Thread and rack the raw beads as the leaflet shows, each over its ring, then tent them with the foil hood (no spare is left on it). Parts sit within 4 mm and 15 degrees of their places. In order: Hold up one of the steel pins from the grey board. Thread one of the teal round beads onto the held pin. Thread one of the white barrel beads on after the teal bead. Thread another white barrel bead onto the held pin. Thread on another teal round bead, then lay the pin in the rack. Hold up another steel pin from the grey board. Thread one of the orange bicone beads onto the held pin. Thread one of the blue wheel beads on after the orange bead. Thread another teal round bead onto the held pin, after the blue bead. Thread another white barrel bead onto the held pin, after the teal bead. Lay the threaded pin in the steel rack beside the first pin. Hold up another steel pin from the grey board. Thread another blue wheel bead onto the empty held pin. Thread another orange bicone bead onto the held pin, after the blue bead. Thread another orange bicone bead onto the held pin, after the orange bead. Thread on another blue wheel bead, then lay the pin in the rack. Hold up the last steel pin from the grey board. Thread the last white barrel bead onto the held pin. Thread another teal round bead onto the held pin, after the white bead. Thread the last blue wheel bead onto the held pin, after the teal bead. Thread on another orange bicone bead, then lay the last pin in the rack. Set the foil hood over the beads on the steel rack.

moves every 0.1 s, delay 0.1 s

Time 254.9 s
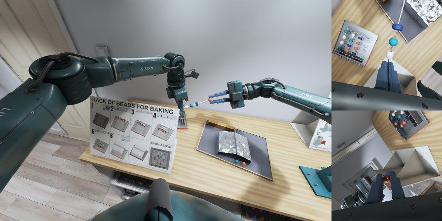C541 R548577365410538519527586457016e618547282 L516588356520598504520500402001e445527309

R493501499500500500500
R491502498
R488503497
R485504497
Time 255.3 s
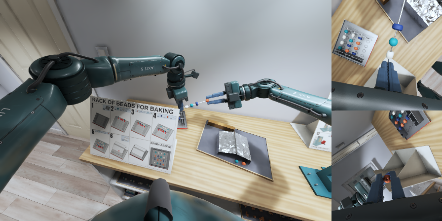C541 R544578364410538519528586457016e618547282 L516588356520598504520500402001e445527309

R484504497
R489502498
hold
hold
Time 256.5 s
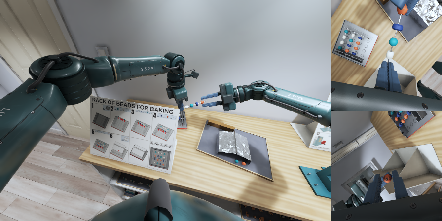C541 R540579363410538519528586457024e617548283 L516588356520598504520500402001e445527309

R515493496
R525485488
R532480479
R536480473 L500500500500501502500
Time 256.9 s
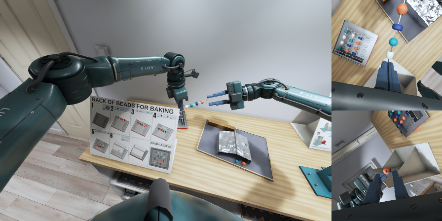C541 R549573358410538519528586457024e622544276 L516588356520598504520500402001e445527309

R534485471 L498500499500502503500
R527494477 L496500499499504506500
R517501485 L494501499499506508500
R508503493 L494501499499508511500
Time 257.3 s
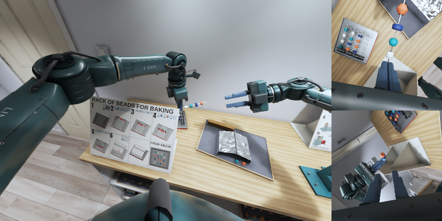C541 R561570349410538520527586457024e628542265 L515588356513599502514500401001e448526309

L492501499499509512500
L493501499499509511500
L494501499499507510500
L496500499499505507500
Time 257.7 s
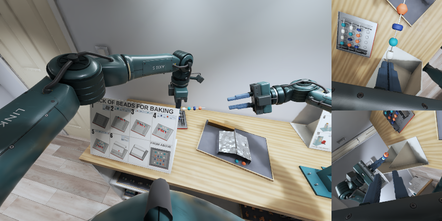C541 R561570348410538519528586457024e628542264 L512588356497600500502500400001e456526308

L498500500500503505500
L498500500
hold
hold
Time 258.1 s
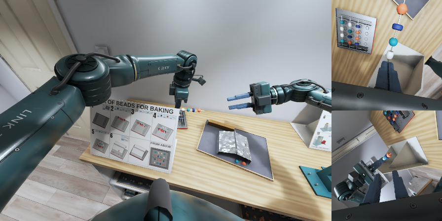C541 R561570348410538519528586457024e628542264 L511588355492600500499500400001e458526307

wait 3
L499500501 B500500498
L497500501 B500500497
L496500500500499500500 B500501496
L496500500 B500501495
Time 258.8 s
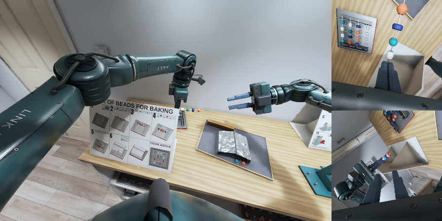C541 R561570348410538519528586457024e628542264 L510588356493600500499500400001e457526307

L495500501500499500500 B500501494
L494500501500498500500 B500501493
L493500501 B500501491
L492500500500498500500 B500501490
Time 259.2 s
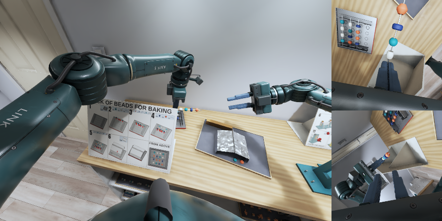C541 R561570348410538519528586457024e628542264 L508588356493600500502500400001e454525308

L491500500500498500500 B500501489
L491500501500497500500 B500501489
L490500501 B500502488
L489500501499497500500 B500502486
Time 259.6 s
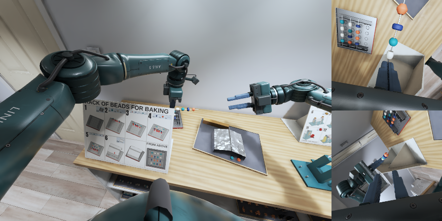C541 R561570348410538519528586457024e628542264 L504588356493600500505500400001e451525308

L487500501500497500500 B500502485
L487500500500497500500 B500502484
L487499500500497500500 B500502484
L486500500500496500500 B500502483
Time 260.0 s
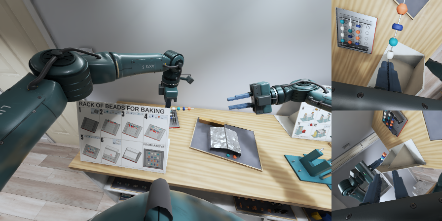C541 R561570348410538519528586457024e628542263 L499588356492600499509500400001e446524309

L485500500500496500500 B500502482
L484500500500496500500 B500502481
L484500499500496500500 B499502480
L483500499500496500500 B499503479
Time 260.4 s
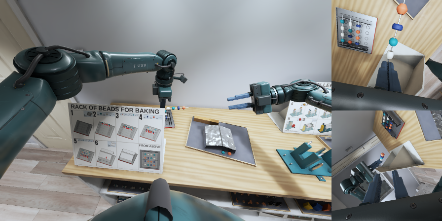C541 R561570348410538519528586457024e628542263 L493588356493600499515500401001e439523309

L483499498500496500500 B500503478
L482499499500496500500 B500503478
L482501499499495500500 B500503478
L481501498499495500500 B500503477
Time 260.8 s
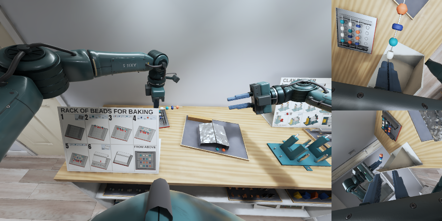C541 R561570348410538519528586457024e628542263 L485588356493600499521500402001e432522308

L481500497500495500500 B500503477
L480500497500495500500 B500503476
L480500496500495500500 B500503476
L480500496500495500500 B500503475
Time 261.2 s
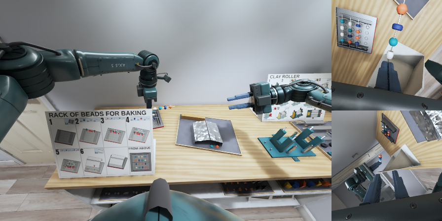C541 R561570348410538519528586457024e628542263 L477588355493600498529500404001e425521307

L481500496500495500500e483494494 B500503475
L480499496500495500500 B500503475
L480499495500495500500 B500503475
L480500494500495500500 B500503474
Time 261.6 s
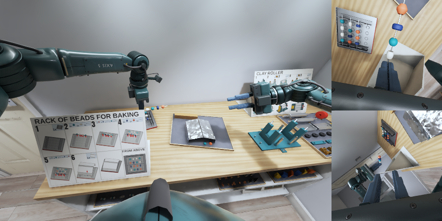C541 R561571348410538519528586457024e628542263 L468588353493600498536500407001e417519304

L480500494500495500500 B500503474
L480500494499495500500 B500503474
L480500494499495500500 B500503474
L480500493500495500500 B500504474
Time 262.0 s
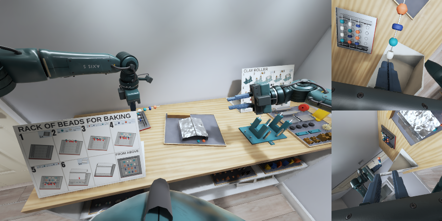C541 R561571348410538519528586457024e628542263 L460588350493600497542500409001e410519301

L480500493500495500500 B500504475
L480500492500495500500 B499503475
L481500492500495500500 B499503475
L483500492500495500500 B500503475
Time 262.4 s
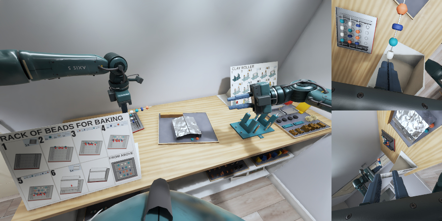C541 R561571348410538519528586457024e628542263 L451588347494600496549500413001e402519297

L483500492500495500500 B500503475
L482501492500495500500 B500503476
L483500491500495500500 B500503477
L483500491500495500500 B500503477
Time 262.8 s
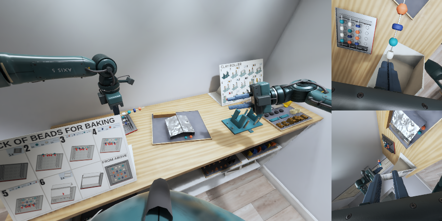C541 R561571348410538519528586457024e628542263 L444588344494600496555500417001e395519293

L483500491499495500500 B500503477
L484500491499496500500 B500503478
L485500491500496500500e489497489 B500502479
L486500491500496500500 B500502479
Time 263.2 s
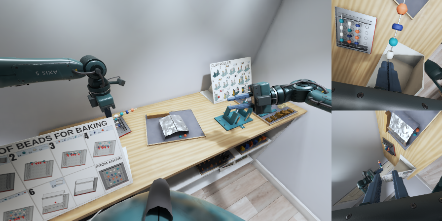C541 R561571348410538519528586457024e628542263 L437588340494600495561500421001e390519288

L487500491500496500500 B500503480
L487500492500496500500 B500503480
L487500492500496500500 B500502481
L488500492500496500500 B500502482
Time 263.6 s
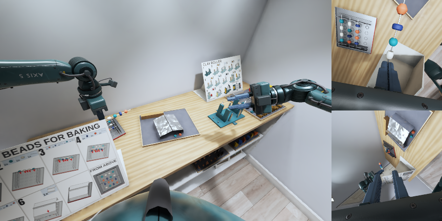C541 R562570348410538519528586457024e628542263 L431588336495600495565500424001e385519283

L490500492500497500500 B500502484
L489500492500497500500 B500502484
L490500492500497500500 B500502485
L491500493500497500500 B500502486
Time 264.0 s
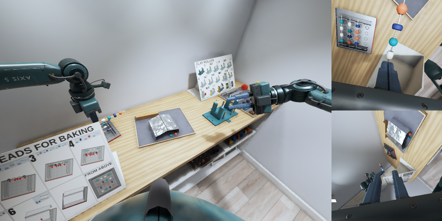C541 R561570348410538519528586457024e628542264 L427588333495600495569500428001e381519279

L492500494 B500502487
L492500494499498500500 B500501488
L493500494499498500500 B500501489
L494500495500498500500 B500501490
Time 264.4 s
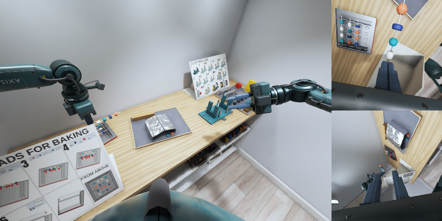C541 R561570348410538519528586457024e628542264 L423588330495600494572500430001e379520276

L495500496500498500500 B500501491
L495500496500498500500 B499501492
L496500496 B499501493
L497500497500499500500 B500501495
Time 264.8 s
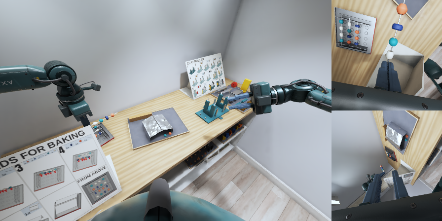C541 R561571348410538519528586457024e628542264 L421588328495600494573500432001e377521273

L497500498 B501501496
L498500499500499500500 B500500497
L499500499
B500500499
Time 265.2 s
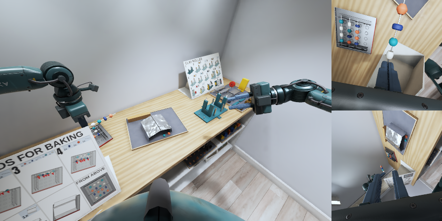C541 R561571348410538519528586457024e628542264 L420588327495600494574500433001e377521272

hold
hold
hold
hold
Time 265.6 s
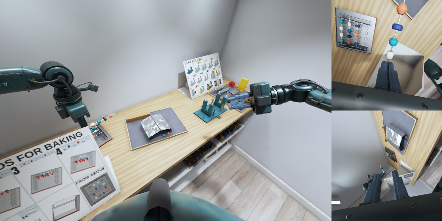C541 R561571348410538519528586457024e628542264 L420588327495600494574500433001e376521272

L495501501
L487504504
L478513507
L472522509
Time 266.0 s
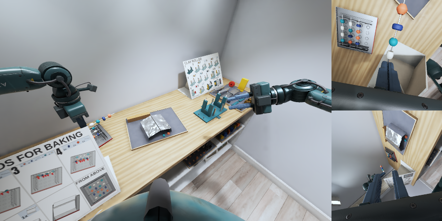C541 R561571348410538519528586457024e628542264 L416589328495600494574500433001e375522271

L469533509
L470540509
L472545508
L474545508e501515505
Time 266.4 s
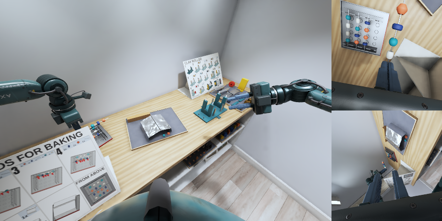C541 R561571348410538519528586457024e628542264 L404604332495600494574499433001e374529271

L476542507e503511507
L480537506e503513507
L487528504e502511504
L494518502
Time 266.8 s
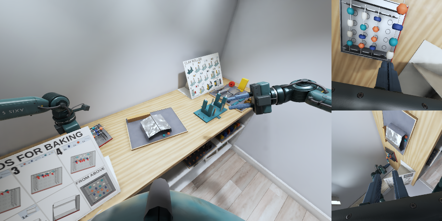C541 R561571348410538519528586457024e628542264 L394622335495600494574499433001e375535274

L498508501
hold
hold
hold
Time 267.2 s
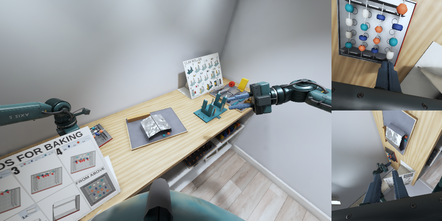C541 R561571348410538519528586457024e628542264 L393625335495600494574500433001e376535274

L498502498
L496506496501501500500
L493513494
L491517493
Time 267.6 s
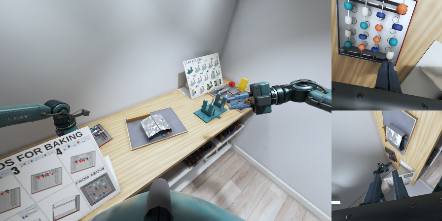C541 R561571348410538519528586457024e628542264 L392627334495600495573500432001e375536273

L493516494
L498512498
L500509500
L500506501
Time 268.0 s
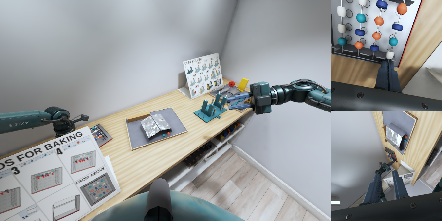C541 R561571348410538519528586457024e628542264 L390633332495600495574500432001e375539273

L500503500
hold
hold
L500500500500500500517
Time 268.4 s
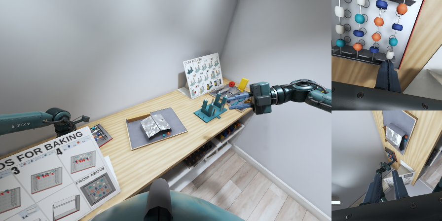C541 R561571348410538519528586457024e628542264 L390634332495600495574500432001e375539273

hold
hold
hold
hold
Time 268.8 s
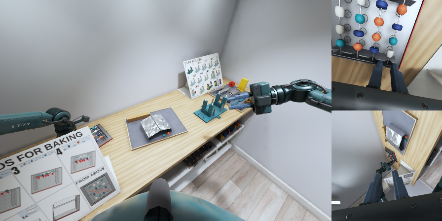C541 R561571348410538519528586457024e628542264 L390634332495600495574500432018e375539273

hold
L500496500
L500489500
L505479500500502500500
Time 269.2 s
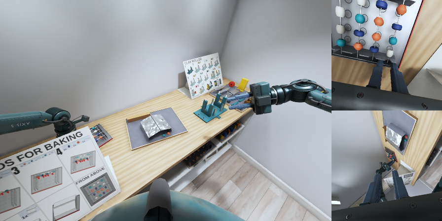C541 R561571348410538519528586457024e628542264 L390632332495600495573500432018e375538273

L515471502500506500500
L525470503500511500500
L532476504500515500500e505487507
L531484503500515499500
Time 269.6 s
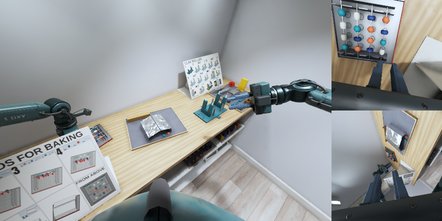C541 R561571348410538519528586457024e628542264 L400620333495600496563500422018e375533273

L524489503499511499500
L513494502499506500500
L505497501500502500500
hold
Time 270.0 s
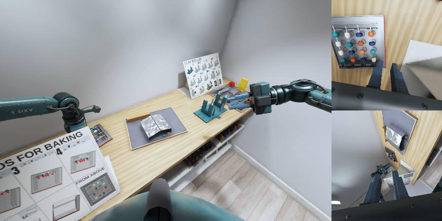C541 R561571348410538519528586457024e628542264 L406617334495600496554500416018e377532275

L500500500
hold
L503501501500502500506
L508500502500505500500
L516500505500509500500
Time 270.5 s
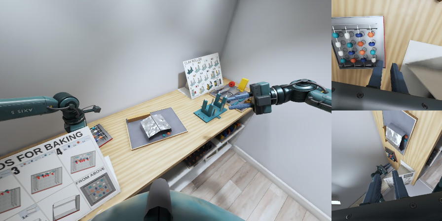C541 R561571348410538519528586457024e628542264 L407617334495600496553500415024e377532276

L525500507500514499500
L531501509500518499500
L533501510500519499500
L533500510500519500500
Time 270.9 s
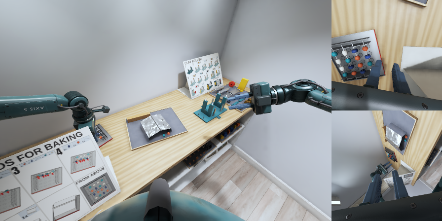C541 R561571348410538519528586457024e628542264 L418618338495600497533499406024e382532283

L533500510500519499500
L533500510500519499500e520497519
L533500510500519499500
L533498510500519499500
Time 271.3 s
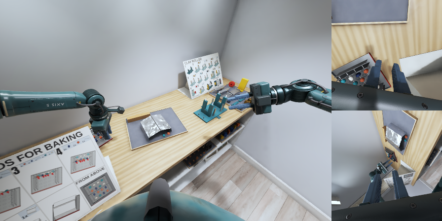C541 R561570348410538519528586457024e628542264 L432617342496600498505499400024e391531291

L533498510500519499500
L533499510500519500500
L534499510500519499500
L534499510500519499500
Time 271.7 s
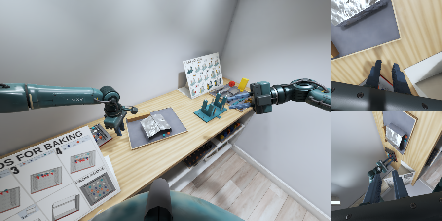C541 R561570348410538519528586457024e628542264 L446617346496600499477498403024e400532298

L533499510500519499500
L533499510500519499500
L533499510500519499500
L533498510500519499500
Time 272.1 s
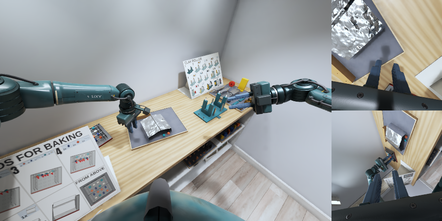C541 R561570348410538519528586457024e628542264 L461616350498600500451499413024e411534304

L533499510500519499500
L534499510501519499500
L534499510501519499500
L533499510500519500500
